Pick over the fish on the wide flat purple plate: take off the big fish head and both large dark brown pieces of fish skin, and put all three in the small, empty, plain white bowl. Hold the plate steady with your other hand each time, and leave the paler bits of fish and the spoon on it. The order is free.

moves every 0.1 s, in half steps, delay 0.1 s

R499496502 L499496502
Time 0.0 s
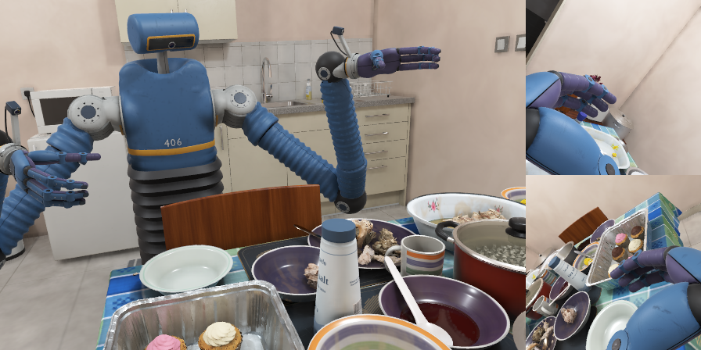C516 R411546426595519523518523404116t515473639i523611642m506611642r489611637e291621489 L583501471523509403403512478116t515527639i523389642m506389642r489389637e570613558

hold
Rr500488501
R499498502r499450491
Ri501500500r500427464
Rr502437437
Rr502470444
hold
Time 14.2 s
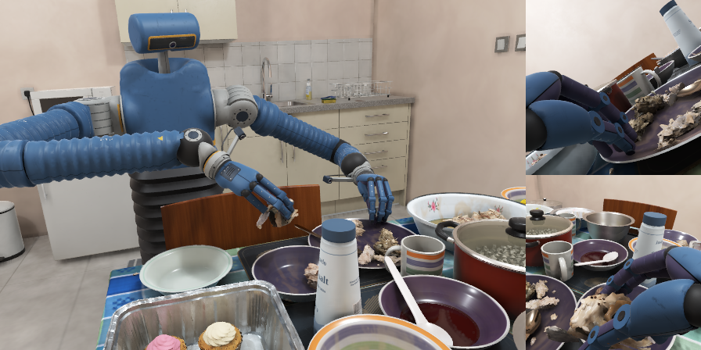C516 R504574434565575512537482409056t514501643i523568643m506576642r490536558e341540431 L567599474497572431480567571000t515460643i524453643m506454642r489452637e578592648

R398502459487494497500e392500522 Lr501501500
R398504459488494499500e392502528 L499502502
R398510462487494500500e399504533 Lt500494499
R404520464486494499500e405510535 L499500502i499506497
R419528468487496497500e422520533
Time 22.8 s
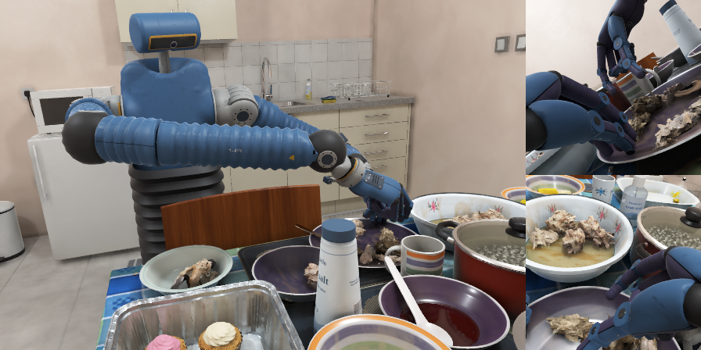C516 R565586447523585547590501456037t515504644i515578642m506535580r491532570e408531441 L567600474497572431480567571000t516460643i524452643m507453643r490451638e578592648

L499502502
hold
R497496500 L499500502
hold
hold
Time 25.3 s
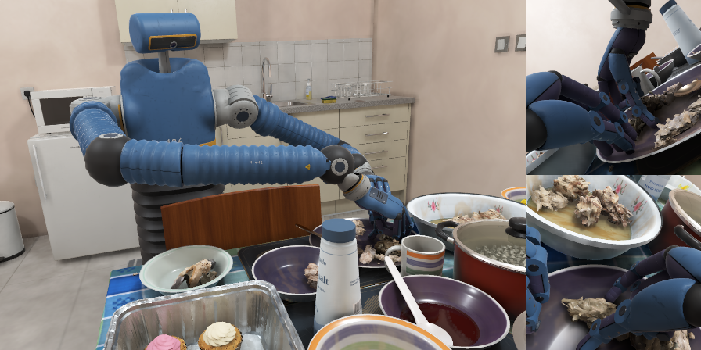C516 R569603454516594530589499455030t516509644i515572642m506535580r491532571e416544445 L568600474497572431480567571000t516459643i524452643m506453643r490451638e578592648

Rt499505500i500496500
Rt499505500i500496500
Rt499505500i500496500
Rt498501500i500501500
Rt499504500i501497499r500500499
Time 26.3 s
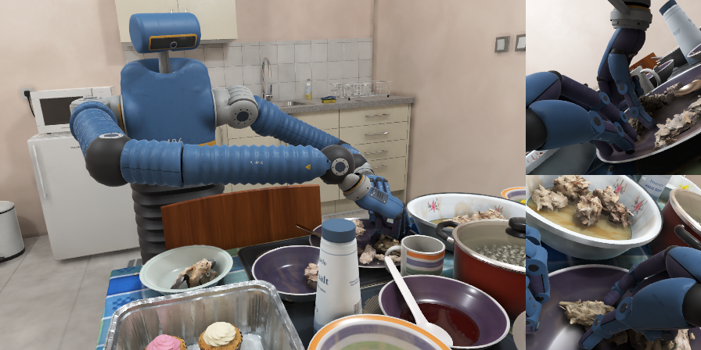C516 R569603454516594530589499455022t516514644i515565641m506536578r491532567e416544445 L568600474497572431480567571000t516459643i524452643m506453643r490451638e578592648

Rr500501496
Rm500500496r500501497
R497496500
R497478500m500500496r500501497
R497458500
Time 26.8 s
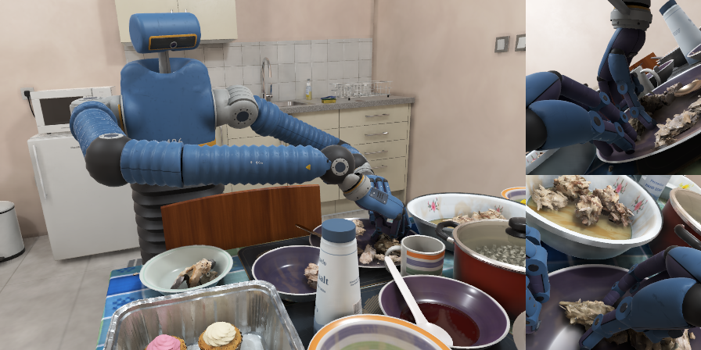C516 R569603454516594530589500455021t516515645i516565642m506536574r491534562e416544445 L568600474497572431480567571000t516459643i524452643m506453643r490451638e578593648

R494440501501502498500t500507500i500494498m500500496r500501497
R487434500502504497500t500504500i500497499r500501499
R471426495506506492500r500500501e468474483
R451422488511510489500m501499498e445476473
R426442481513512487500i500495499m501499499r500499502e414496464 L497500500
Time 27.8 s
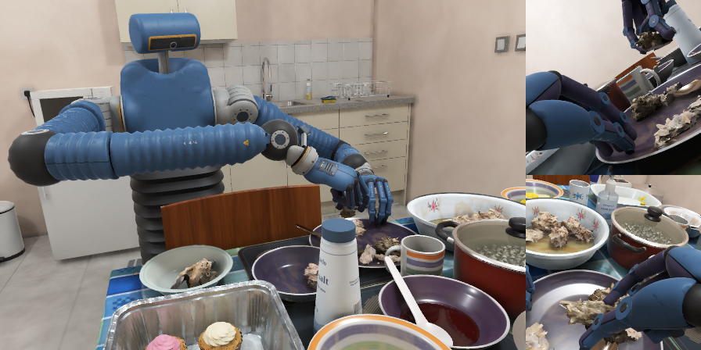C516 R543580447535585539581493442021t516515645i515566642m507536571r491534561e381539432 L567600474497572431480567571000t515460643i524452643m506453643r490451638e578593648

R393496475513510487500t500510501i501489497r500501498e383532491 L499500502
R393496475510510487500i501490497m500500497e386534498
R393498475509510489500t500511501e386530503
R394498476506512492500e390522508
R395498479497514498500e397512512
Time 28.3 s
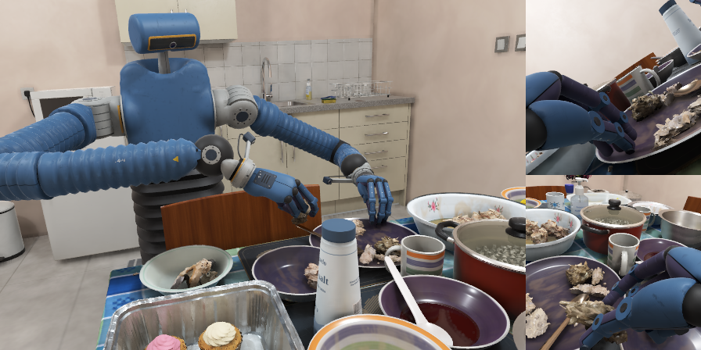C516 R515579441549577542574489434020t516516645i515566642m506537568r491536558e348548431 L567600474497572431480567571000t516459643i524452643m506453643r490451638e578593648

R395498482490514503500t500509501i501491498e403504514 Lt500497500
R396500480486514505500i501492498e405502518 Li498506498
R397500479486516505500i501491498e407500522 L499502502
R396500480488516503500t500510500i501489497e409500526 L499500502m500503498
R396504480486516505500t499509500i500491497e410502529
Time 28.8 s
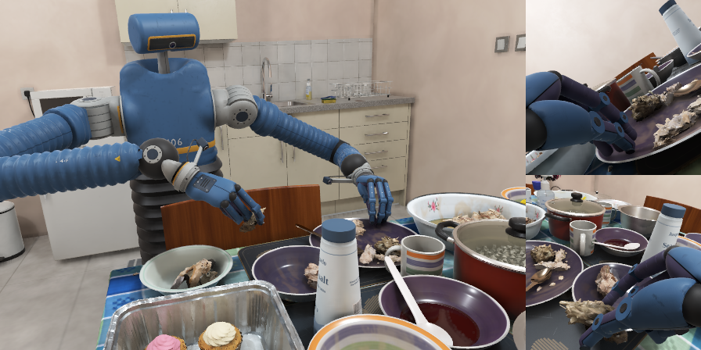C516 R487579434554580528564483425020t516516645i515566642m506537567r491536558e320549436 L567600474497572431480567571000t516459643i524452644m506453643r490451638e578593648

R401508481486514505500t499508500i500492498e414506532
R405512482488514503500t500510501i501491498e419508536 Lt500497499
R415522485489514504500t500509500i501493498e430514535 Lt500496499
R431528487489512504500t500505500i501496499e447518530 Lt500497499
R449528491492510504500m501499501r500499501e462518523 Lt499502500i499504498m500502499
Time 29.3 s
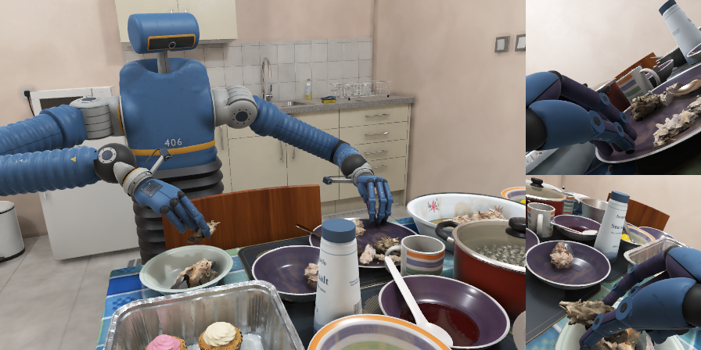C516 R461583428554584510553476419021t516516645i515566642m506537567r491536558e297551445 L567600474497572431480567571000t516459643i524452644m506453643r490450638e577593648

R464522495496508502500m501499502r500499503e474514518 L499500502t499503500i499503498
R481512498497504500500m500499503
Rr500499502
R499498502 Lt499501500
hold
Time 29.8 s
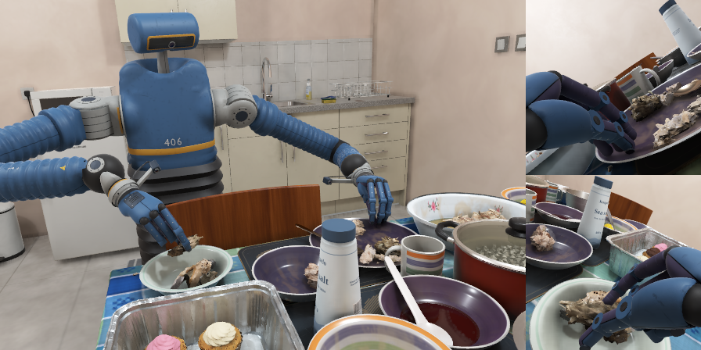C516 R453589426553585503549473417021t517515644i515566642m506536569r491534561e290554449 L567600474497572431480567571000t516459643i524451643m506453643r490451638e577593648

hold
hold
hold
hold
hold
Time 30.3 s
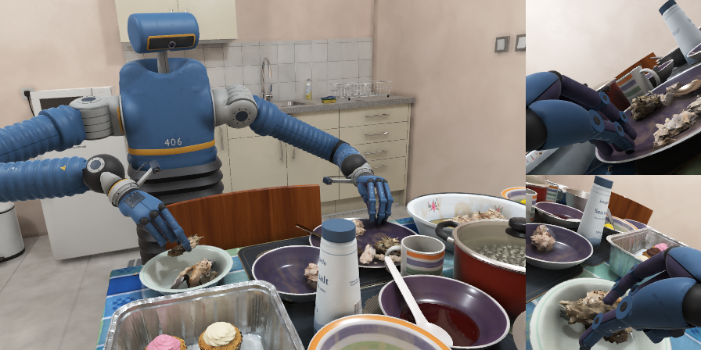C516 R454589426553585503549473417021t517515644i515566642m506536569r491534561e290554449 L567600474497572431480567571000t516459643i524451643m506453643r490451638e577593648

R499500502
R499504502
R499508502
R497508500
R498508499
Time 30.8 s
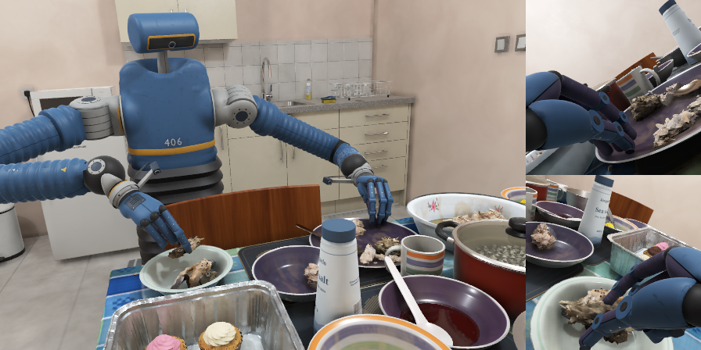C516 R454590427553585503549473417021t517515644i515566642m506536569r491534561e290555449 L567600474497572431480567571000t516459643i524451643m506453643r490451638e577593648

R498508499
R498508499
R498508499500498500500
R498508499
R497508500
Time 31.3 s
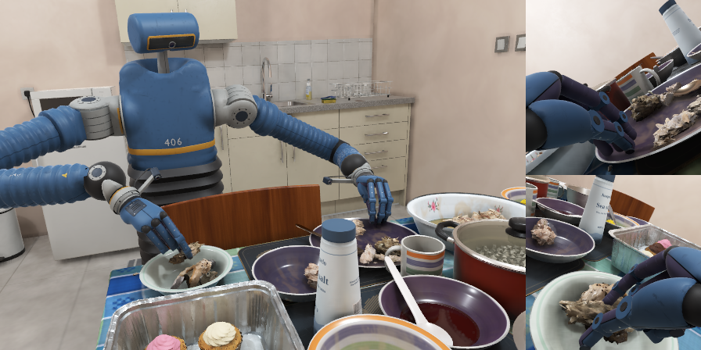C516 R454593426553585504549473417021t517515644i515566642m506536569r491534561e290557450 L567600474497572431480567571000t516459643i524451643m506453643r490451638e577593648

R497508500498500499500
R499510502
R499510502t498504501m500499502r500500501
R499508502
R497506500
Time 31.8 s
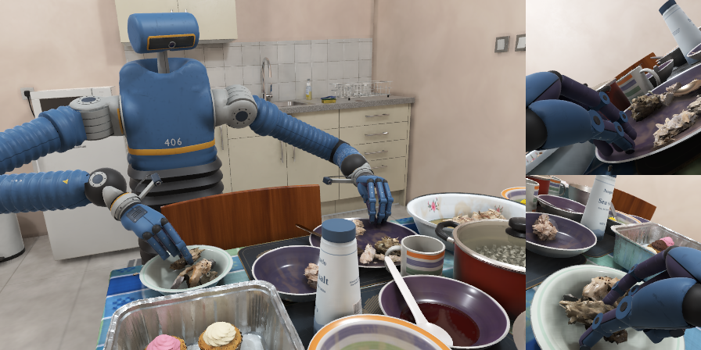C516 R454596426553585503550472418021t516515644i515566642m506536570r491534561e290559450 L567600474497572431480567571000t516459643i524451643m506453643r490451638e577593648

R497508500
R497510500e504502498
R499510502
R499508502
R499496502t500507500i500495499m501500500r500500499
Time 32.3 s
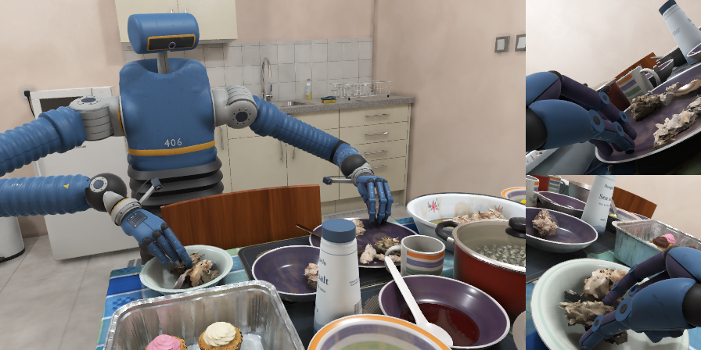C516 R454599426553585503549472418021t516515645i515565642m506536570r491534562e290560450 L567600474497572431480567571000t516459643i524451643m506453643r490451638e578593648

Rt500507500i500494499m501500499
Rm501500498r500501498
Rm500500498r500501498
hold
hold
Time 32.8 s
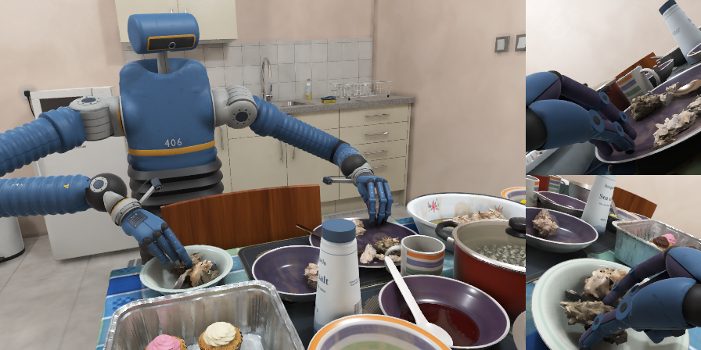C516 R454599426553585503550472418021t516515644i515565642m507536569r491535560e290560450 L567600474497572431480567571000t516459643i524451643m506453643r490451638e578593648

R500492500t499505501i500496499
R500486500t500502500i500499500m501500500
R499472502t500499500i500501500m501500500
R499458502m501500500
R503448502t499499500i500501500m499500500
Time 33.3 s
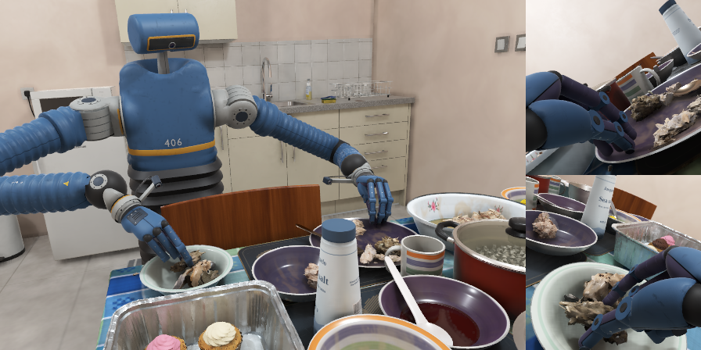C516 R454596426553585503550472418023t517514644i515566642m507536569r491535559e290559450 L567600474497572431480567571000t516459643i524451643m506453643r490451638e578593648

R512444501502502501500t499499500e515466484
R532434504504504501500t499496500i500505500m500500503r500498504
R555430507508504499500t499493499i500508500r500498506
R580448511508504499500t499490499i501511500m501497506r500499507
R597470515508506499500t499489498i500511500m500498506r500499506e605498455
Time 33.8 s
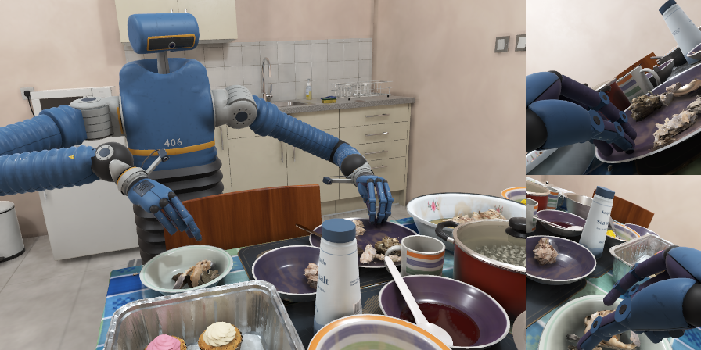C516 R461581427553584505548475416029t516510644i515571642m507536571r491533563e298551444 L567600474497572431480567571000t516459643i524451643m506453643r490451638e578593648

R606490516508506499500t499489498i500511500m500500505r500499505e616506458
R607496515508506499500t499489498i500511500m500501504e618510465 L499500502
R606498514508506499500t499489500i500511500m500500503r500499502e618514472
R607496515508506499500t500491501i500509500m500499503e618512478 L499498502
R607496515508506499500e618512485
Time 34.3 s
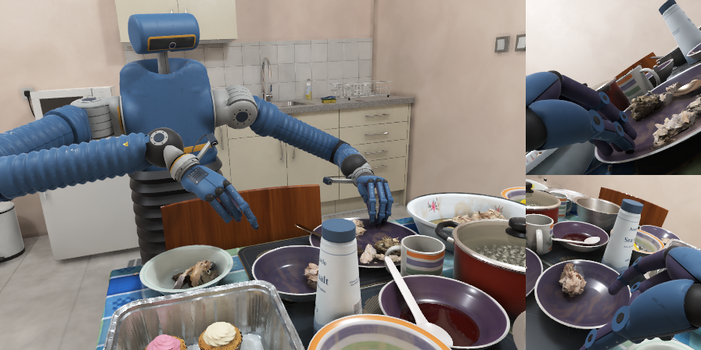C516 R487578430554584509544482412051t515495642i515587643m507535578r491532570e328552434 L567600474497572431480567571000t516459643i524451643m506453643r490451638e578593648

R607496515507506498500t500495500e619512491
R606496516508508496500e615510495 Li499504498
R606500516510508497500e616510501 Lt499500500i499505498
R607498515507506498500e616508507 Lt499501500
R606500514507506498500t500502500e614510512
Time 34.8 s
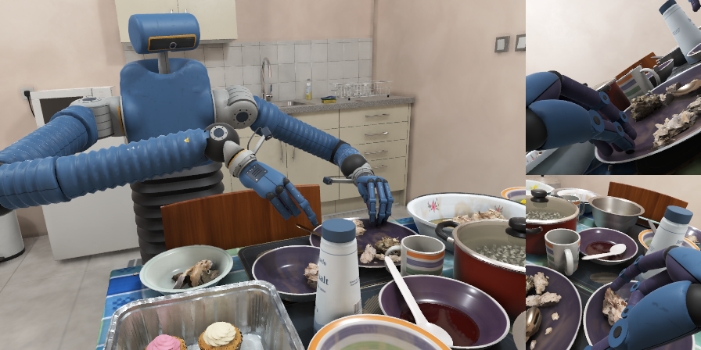C516 R517578434556582514538489408063t515486643i515594643m507534580r491531571e359554431 L567600474497572431480567571000t516459643i524451643m506453643r490451638e578593648

R605510515508506499500e612514518
R603516514508506499500t500501500e608516523 L499500502i498504499
R597524515507506498500e600520527
R589528513507506498500e591522530
R567526509505506496500e572520525 Lt499502500
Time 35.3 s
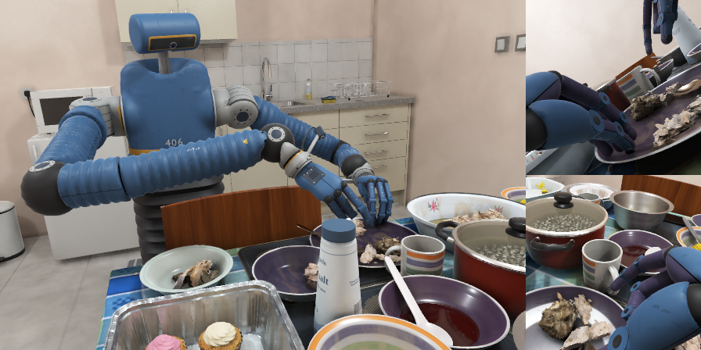C516 R549582438557580518533497406062t515488643i515594643m507534580r491531571e388556436 L568600474497572431480567571000t516459643i524451644m506453643r490451638e578593648

R544520506504504498500
R519510502
Li499504498
hold
hold
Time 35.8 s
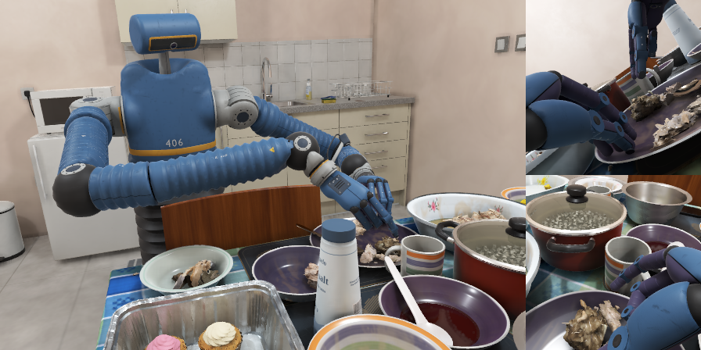C516 R560587439558579519531500405062t515488643i515594643m507534580r491531571e398559440 L568600474497572431480567571000t516459643i524451644m506453643r490451638e578593648

hold
R499496502 Lt499501500
R502504504498500503500
R512516507495500509500
R520528510495500516500e546478515
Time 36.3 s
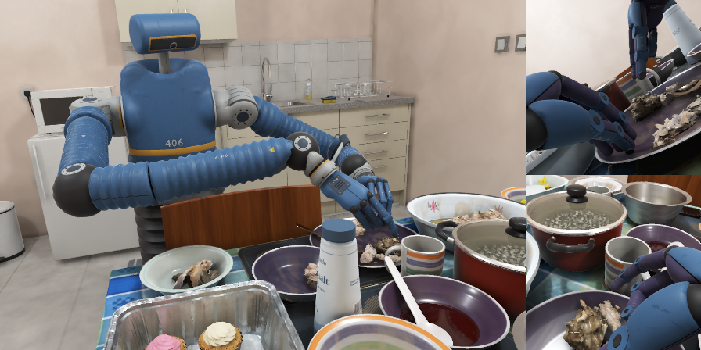C516 R560587439557580519531500405062t515488643i515594643m507534580r491531571e399559440 L568600474497572431480567571000t516459643i524451643m506453643r490451638e578593648

R524532511494502518500e555454514
R523532510494502518500e553454516
R520530510494500518500e553476520
R510520513496500512500e539492518
R498508522
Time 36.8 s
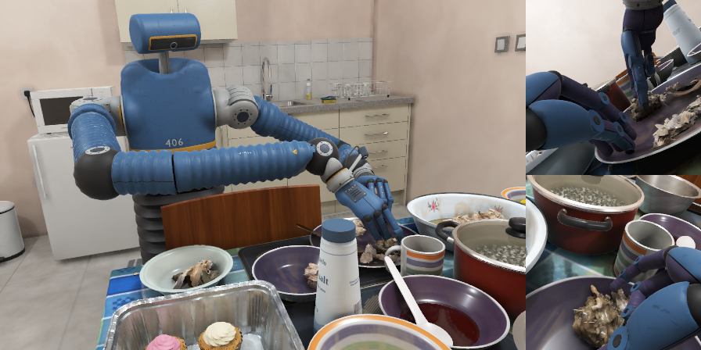C516 R566597441544589514530500405062t515488643i515594643m507534580r491531571e411551443 L568600474497572431480567571000t516459643i524451643m506453643r490451638e578593648

R489500534499500502500
R484496543
R490496530
R502496501
R508502486
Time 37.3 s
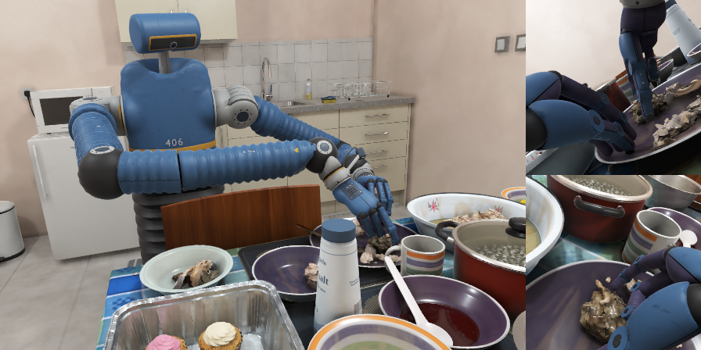C516 R564599449542590513530500405062t515488643i515595642m507534580r491531571e411551444 L568600474497572431480567571000t516459643i524451643m506453643r490451638e578593648

R507508488e512506507
R504514495e512512507
R500514500e508526509
R499512502e508526509
Re505516506
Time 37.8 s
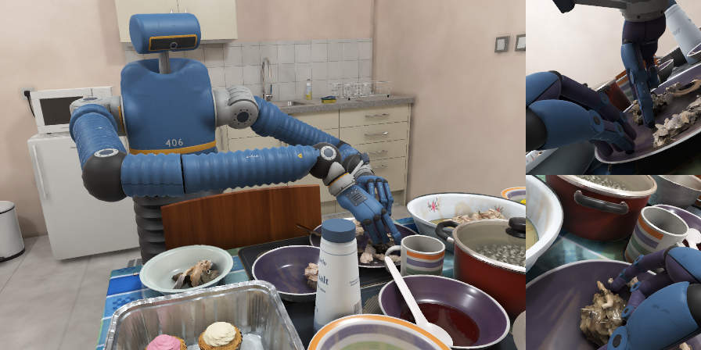C516 R566602446542590513530500405062t515488643i515595642m507534580r491531571e413554445 L568600474497572431480567571000t516459643i524451643m506453643r490451638e578593648

hold
Rm500500501
hold
Rt500502500i500497500
Rt500506498i500496500
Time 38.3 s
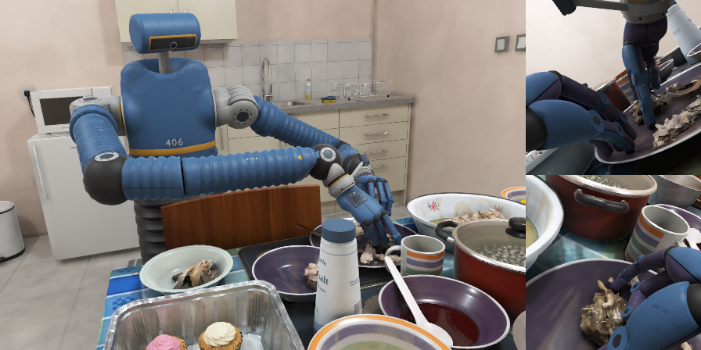C516 R566602446542590513530499405061t515488643i515594642m507534580r491531571e413555445 L568600474497572431480567571000t516459643i524451643m506453643r490451638e578593648

Ri500496500
Ri500495500
Rt500500499i500495500
Rt499501498i500495500
Rt500504499i500500499
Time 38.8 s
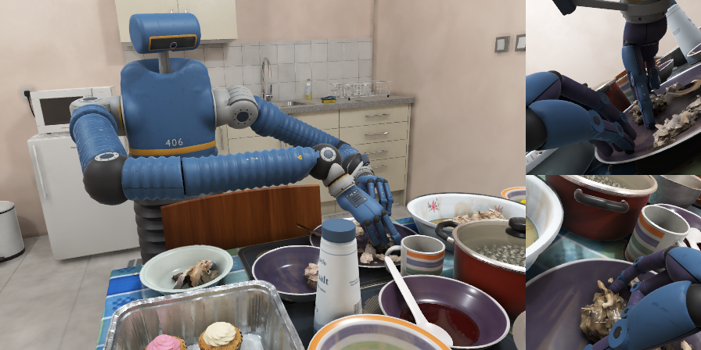C516 R566602446542590513530500405056t515490643i515588642m507534580r491531571e413555445 L568600474497572431480567571000t516459643i524451643m506453643r490451638e578593648

Rt500504501i500501500
Rt500504501
Rt500501500i500497500
Rt500504501i500492499m500500499r500501498
Rt500507502i500488499m500500496r500500496
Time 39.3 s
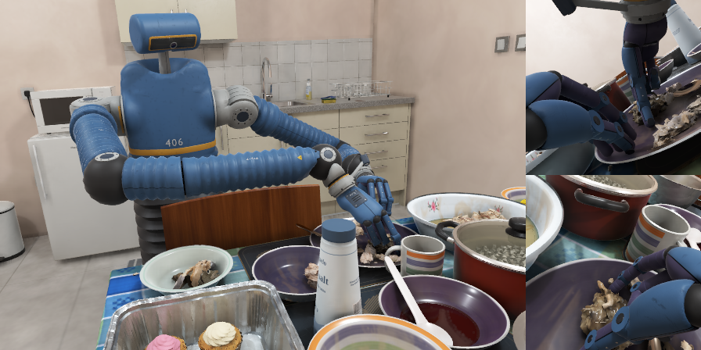C516 R566603446542590513530500405052t515495642i515588642m507534580r491531571e413555445 L568600474497572431480567571000t516459643i524451643m506453643r490451638e578593648

Rt500509502
Rt500510502i501489499m500500496r500501496
Rm500500496r500501496
Rt500507502m500500496
Rm500500496r500501497
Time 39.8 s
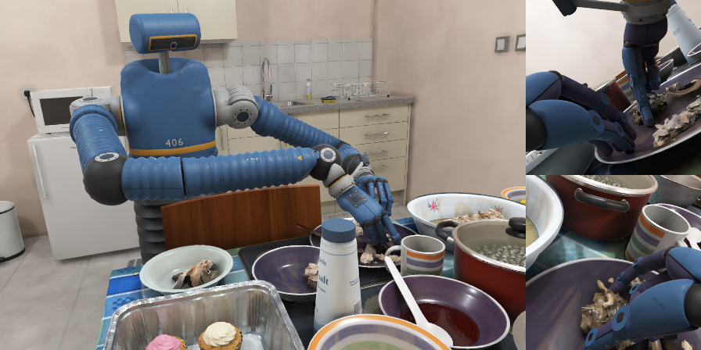C516 R566603446542590513530500405048t515497643i515585642m507534574r491533565e413555445 L568600474497572431480567571000t516459643i524451643m506453643r490451638e578593648

R497488500m500500496r500501497
R497468500
R494448501m500501497r500501497
R492438501500500497500e501474496
R480428497501502493500e484472488
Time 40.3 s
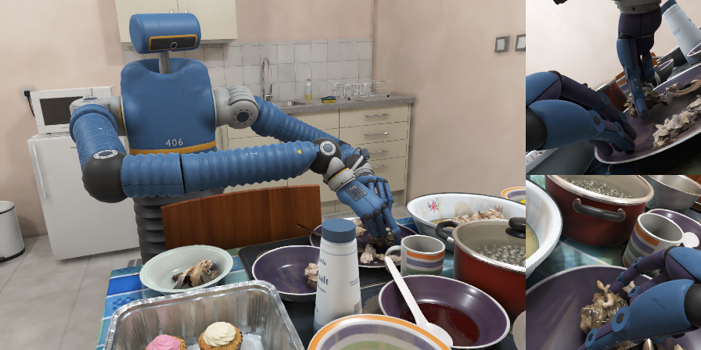C516 R566597446542590513530500405047t515498643i516585642m507535568r491534560e412553445 L568600474497572431480567571000t516459643i524451643m506453643r490451638e578593648

R461420492503504490500m500502498r500502498e464458477
R434432487503504487500e436466468
R411458481503504487500e411494464
R395484479504504488500e397520466 L497500500
R392492477503504490500e391526471
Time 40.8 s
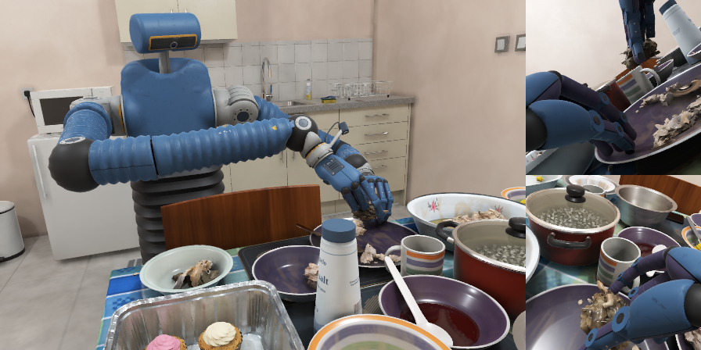C516 R556581444550586512527498404048t515498643i516585642m507537566r491536558e397545437 L568600474497572431480567571000t515460643i524452643m506453643r490451638e578593648

R393494478501504488500e389526477 L499500502
R392496480501504488500e389526483
R390496478503504490500e386528488
R392496477504502488500e385528495
R393496478503502490500e386522500
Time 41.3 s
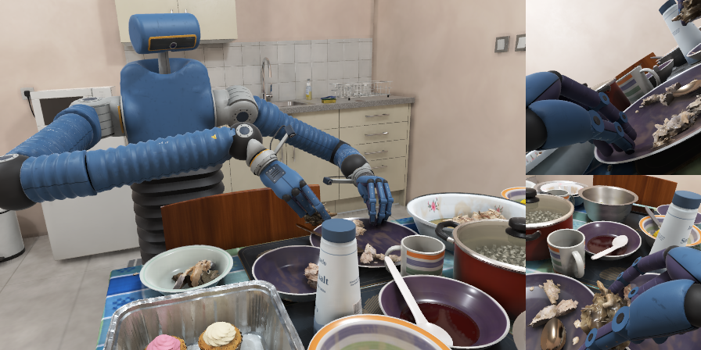C516 R524580438560579511522497403048t515498643i516585642m507537566r491536557e366551431 L567600474497572431480567571000t515459643i524452643m506453643r490451638e578593648

R393498478502504494500e391514504
R395498479500504500500e398504507
R395498479498504506500e407490509
R396498478497506510500e411482510
R396500478496506512500e415480512
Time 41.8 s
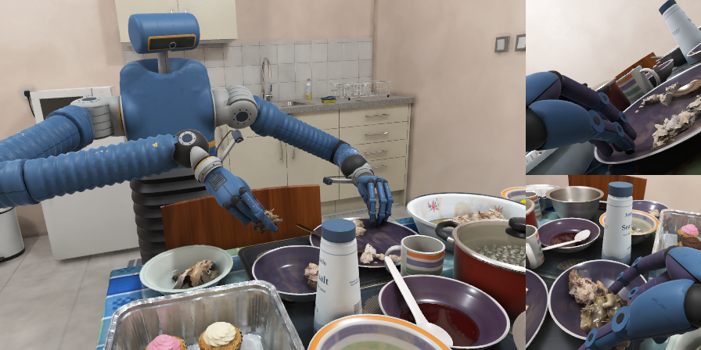C516 R496579432563577509519496402048t515498643i516585642m507537566r491536557e336553433 L567600474497572431480567571000t515460643i524452643m506453643r490451638e578593648

R397500479496506512500e415476515 L499502502
R396500480497504513500e414476520
R396506480497504513500e420484524 L499500502
R402510480496506512500e422490526
R412518483496506512500t500505501e432496526
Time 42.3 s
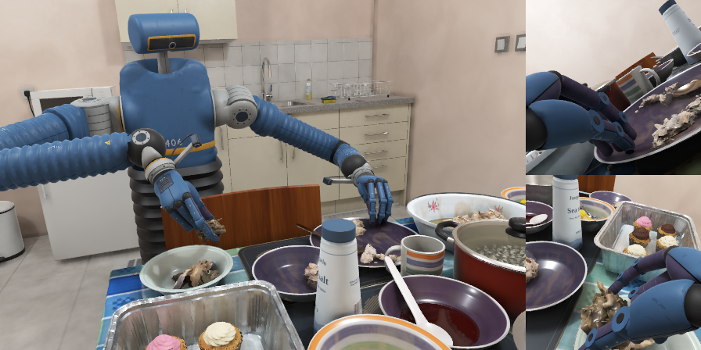C516 R468581425555583503514495401048t515498643i516585642m507537566r491536557e312548438 L567600474497572431480567571000t515459643i524451643m506453643r490451638e578593648

R424528484497504510500e443500524
R441530488498502509500e457504520
R456530491499502507500e471508515
R474518495499502504500e485506509
Re496502502
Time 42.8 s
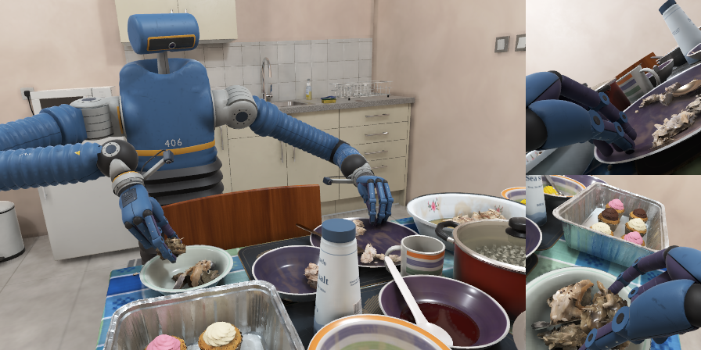C516 R450588422548588500511493401049t515497643i516584642m507537566r491536557e297548444 L567600474497572431480567571000t515459643i524451643m506453643r490451638e578593648

R496500502
hold
hold
R499498502 L499498502
R499504502
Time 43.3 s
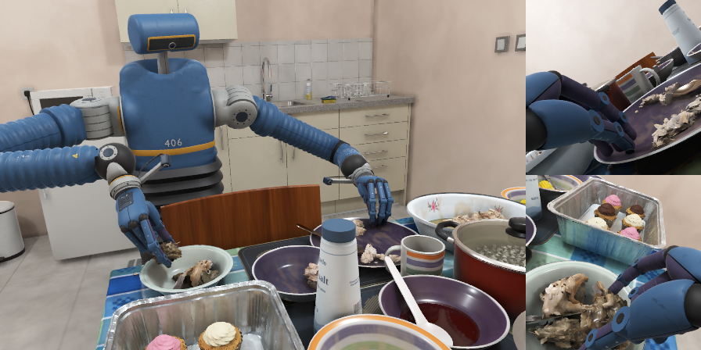C516 R448590421547588499510493401049t515497643i516584642m507537566r491536557e296548445 L567600474497572431480567571000t515459643i524451643m506453643r490451638e578593648

R497508500
R497508500 L499500502
R497508500497500500500
R499508502
R499510502
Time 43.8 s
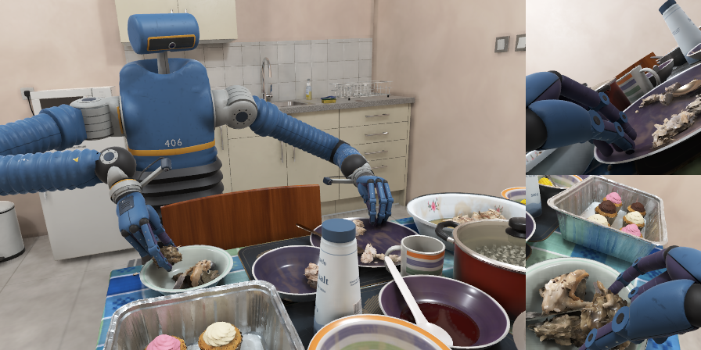C516 R448593421547588499510493401049t515497643i516584642m507537566r491536557e296549445 L567600474497572431480567571000t516459643i524451643m506453643r490451638e578593648

R497508500
R497508500
R499508502
R499510502
R497508500
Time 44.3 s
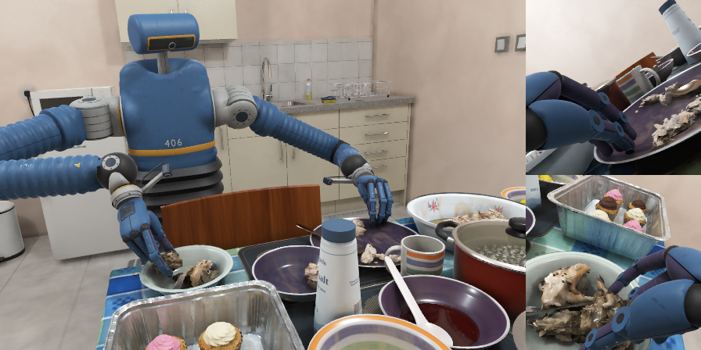C516 R448596421547588498510492401049t515497643i516584642m507537566r491536557e296551445 L568600474497572431480567571000t516459643i524451643m506453643r490451638e578593648

R497508500
R497510500
R499510502
R499494502
hold
